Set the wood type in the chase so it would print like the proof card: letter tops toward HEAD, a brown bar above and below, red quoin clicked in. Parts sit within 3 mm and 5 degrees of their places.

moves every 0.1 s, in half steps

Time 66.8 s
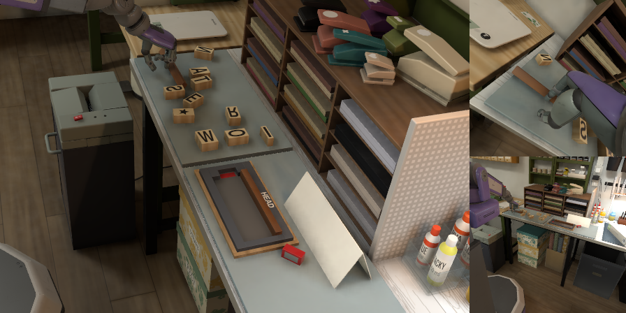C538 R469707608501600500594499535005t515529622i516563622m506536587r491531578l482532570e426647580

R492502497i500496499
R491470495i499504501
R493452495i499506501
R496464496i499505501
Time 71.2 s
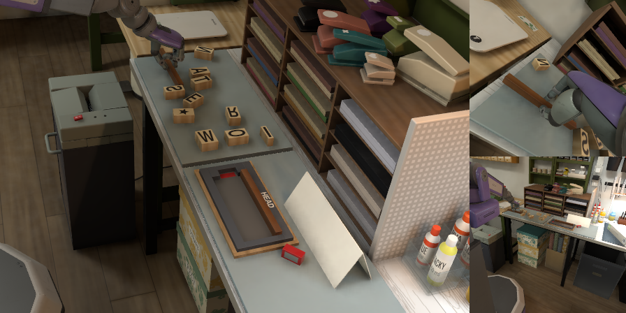C538 R475707611507600502593493536000t516537621i516563622m506535584r492531576l482532568e429649581

Rt501511497i502490498m500498496r500499496l502499496
R500496498t501511497m501498496r500499496l501499496
R500490498i502490498m501499496r500499496l501499496
R500480498t501511496m500499496r500499496l501499496
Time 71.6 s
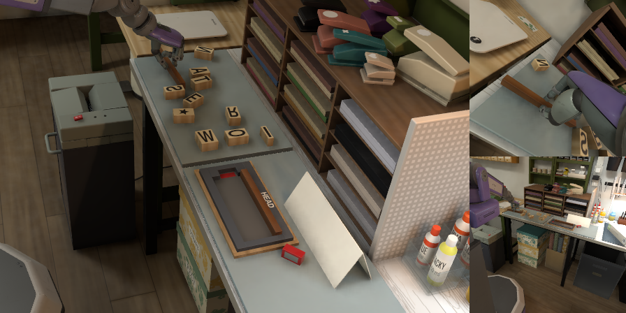C538 R475706611507600502593493536000t515537621i517562622m507533579r492530571l483530562e429648581

R500470498t501512496m500499496r500499496l501500497
R501462494m500499496r500499496
R509462471m500499496r500499496l500501498
R518464442
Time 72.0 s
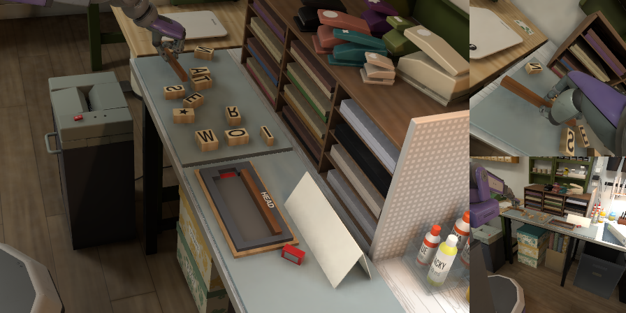C538 R476698607507600502593493536000t515538622i517562622m507532574r492528568l483530559e429642579

R525476419m500500496r500500496l500501498
R530490404
R531496400498500498500
R533498400m500501498r500500497
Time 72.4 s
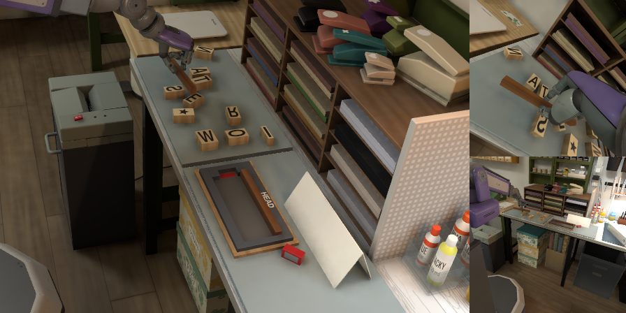C538 R483696587507600502593492537000t515538622i517562622m507532571r492529565l483531557e433639562

R531500400
R531500398498502500500
R531498400t502512495
R532498402498502498500
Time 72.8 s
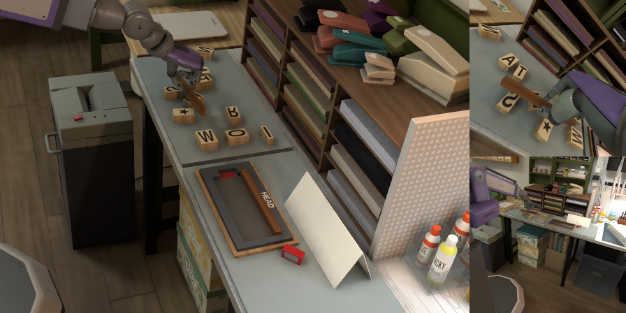C538 R490696565507600501593493536000t515538622i517562622m507533570r492528564l483531557e439639545

R531498400
R532498402
R533498400
R532500402496500498500
